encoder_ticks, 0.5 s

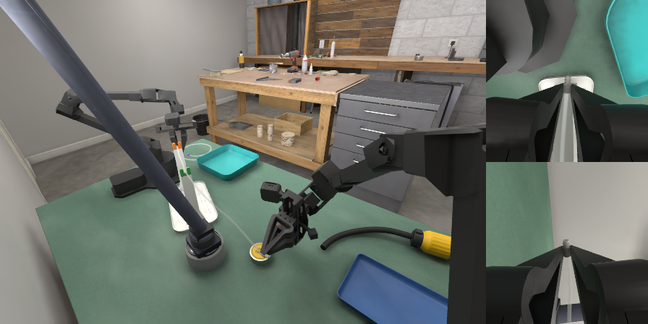R joints 58 21 114 55 105 -58, 58 -165 131, -98 -7 -20, -20 -8 98, 8. L joints 17 -51 150 19 85 -102, 127 382 124, -14 -29 -95, 90 -44 1, 7. Camera -142 -383 502, 51 70 -50, 79 -62 -5
2711,2292,3345,2677,3243,1393,8,2237,1463,3754,2262,3011,890,7

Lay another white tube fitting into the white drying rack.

2707,2304,3328,2661,3255,1387,0,2232,1471,3759,2271,3004,878,47
